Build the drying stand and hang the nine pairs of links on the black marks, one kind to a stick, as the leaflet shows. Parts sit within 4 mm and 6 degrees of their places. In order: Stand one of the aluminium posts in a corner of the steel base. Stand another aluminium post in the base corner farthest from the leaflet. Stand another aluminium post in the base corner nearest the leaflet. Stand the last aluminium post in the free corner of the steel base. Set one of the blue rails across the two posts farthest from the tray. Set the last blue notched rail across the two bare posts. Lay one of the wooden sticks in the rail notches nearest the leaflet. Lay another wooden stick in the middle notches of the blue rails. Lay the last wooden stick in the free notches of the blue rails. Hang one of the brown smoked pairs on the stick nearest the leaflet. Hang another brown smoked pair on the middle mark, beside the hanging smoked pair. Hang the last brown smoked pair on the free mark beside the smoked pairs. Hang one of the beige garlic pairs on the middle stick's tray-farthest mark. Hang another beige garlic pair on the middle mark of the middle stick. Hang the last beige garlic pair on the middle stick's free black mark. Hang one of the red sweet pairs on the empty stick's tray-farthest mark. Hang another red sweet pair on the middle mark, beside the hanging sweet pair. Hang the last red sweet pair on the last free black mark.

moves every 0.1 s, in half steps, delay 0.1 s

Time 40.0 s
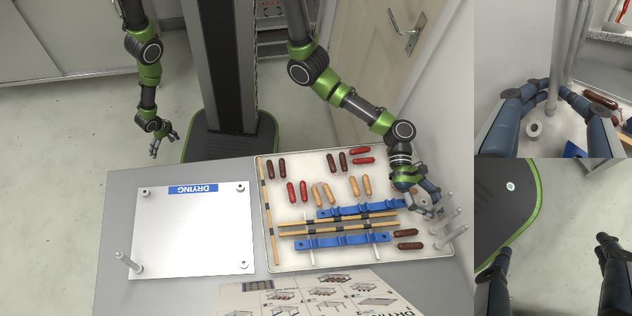C560 R394852474488599488431483430126t500425646i512574647m488574647e407712486 L622745344554526420417500444010t500515645i512489647m488486647e541707451

L498486502
L498468502
L484448504500502500500i500507497
L462432507500504500500
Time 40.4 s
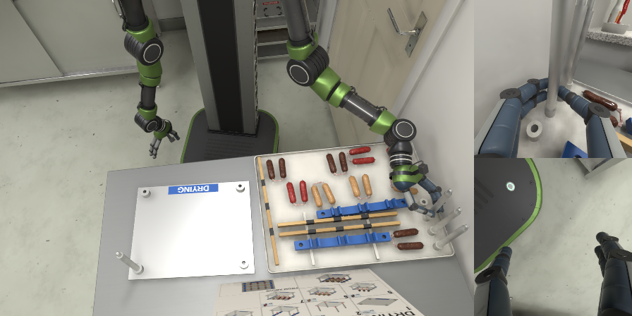C560 R394852474488599488431483430126t500425646i512574647m488574647e407712486 L622743344554526420417500444007t500512644i512491646m488486647e541707452

L424430515500510500500m500512496
L384440520500514500500m500514495
L358456522500520500500t500499500i500503499m500514494
L338470522498524500500t500498499i500508497m500515494
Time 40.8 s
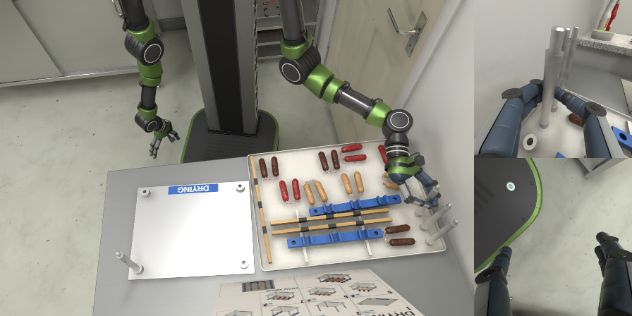C560 R394852474488599488431483430126t500425646i512574647m488574647e407712486 L613733346552526418415501447002t500505642i512490646m488482649e534710457

L322478526500526500500
L496492502500500500500i500521493m500528492 B500500500
L490492502500500498500m500539491 B500500500
L498486498498496496500
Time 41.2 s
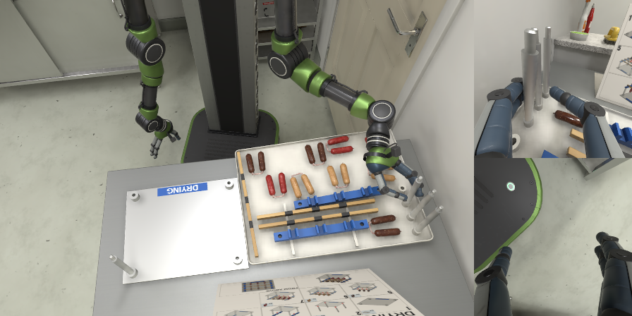C560 R395851474488598488431483429126t500425646i512574647m488574647e407712485 L598730349542526413410501456022t500503641i512468651m488460651e526711464

L466492504i500513496
Lm500520494
hold
hold
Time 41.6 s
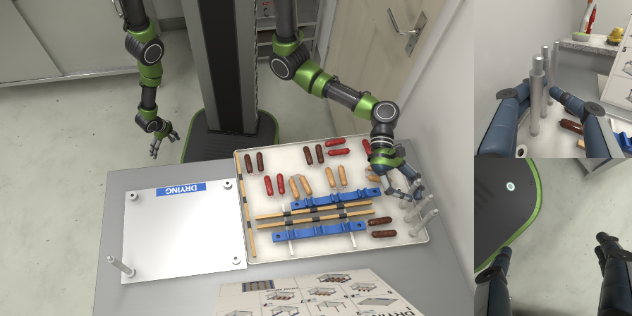C560 R395852473488599488431483429126t500425646i512574647m488574647e407712486 L601729348544525414411502455006t500503641i512483648m488477649e527711463

hold
hold
hold
hold
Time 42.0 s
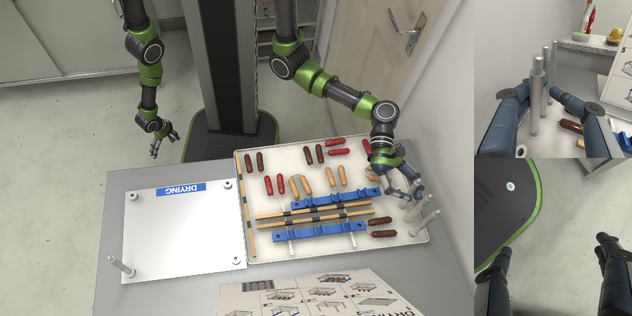C560 R395852473488599488431483429126t500425646i512574647m488574647e407712486 L600728348544525413410502455007t500503641i512483648m488476649e527711463

hold
hold
hold
hold
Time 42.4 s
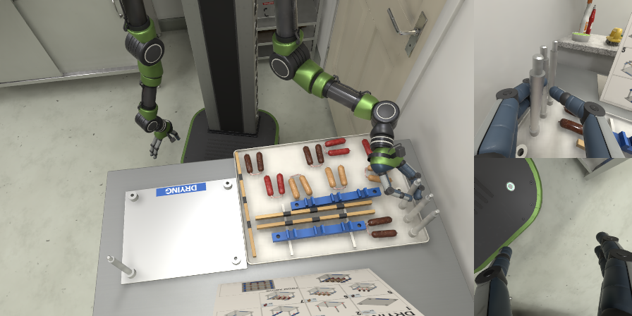C560 R395852473488599488431483429126t500425646i512574647m488574647e407712486 L600728348544525413410502455007t500503641i512483648m488476649e527711463

hold
hold
hold
hold
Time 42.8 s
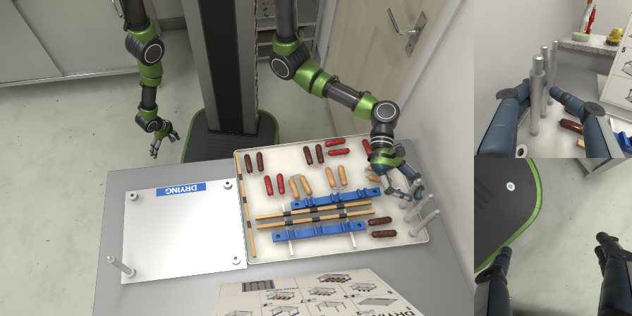C560 R395852473488599488431483429126t500425646i512574647m488574647e407712486 L600728348544525413410502455007t500503641i512483648m488477649e527711463

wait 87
L478496506t500500501
L482496508t500505502i500511496m500517495
L486496510t500514504i500502498m500507497
L490496512t500520503i500494498m500501497
L494494512t500517503i500494499m500500497
L502494514i500496499m500503497
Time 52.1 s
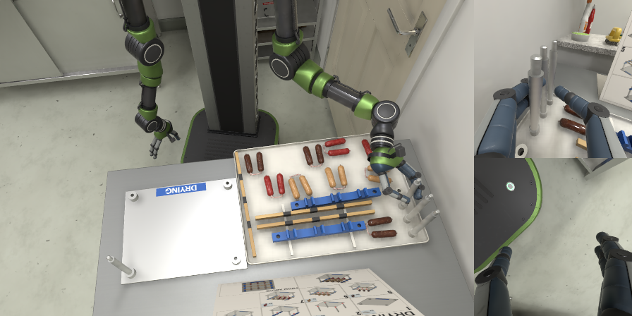C560 R394852474488599488431483429126t500425646i512574647m488574647e407712486 L600729348543525413410502456022t500515644i512479648m488473649e527711463

L508496514i500499499m500507497
L514498514t500502500m500508497
L516500512i500501500m500508497
L514500514m500507498
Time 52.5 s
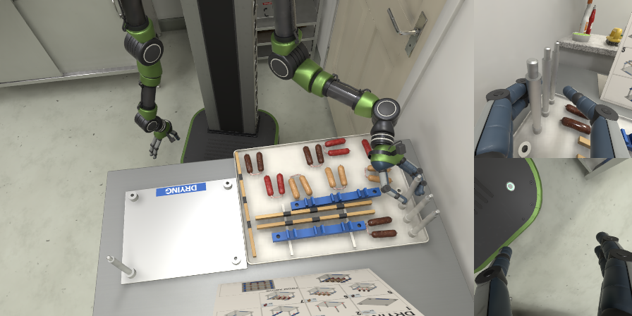C560 R394852474488599488431483429126t500425646i512574647m488574647e407712486 L601728350543525413410502456034t500524646i512475646m488472647e528711463

L508502524
L502504536
L491506548
L481510552m500501500
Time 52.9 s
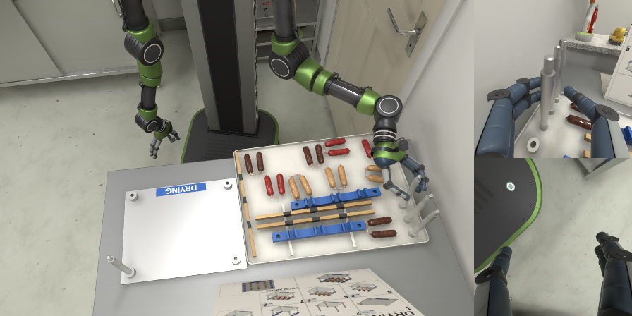C560 R394852474488599488431483429126t500425646i512574647m488574647e408712486 L603728353544525414411502455031t500525645i512476647m488478645e527711464

L479522548500504502500m500498501
L484536542500508502500m500497502
L492548534500512504500
L494552528500512504500m500498501
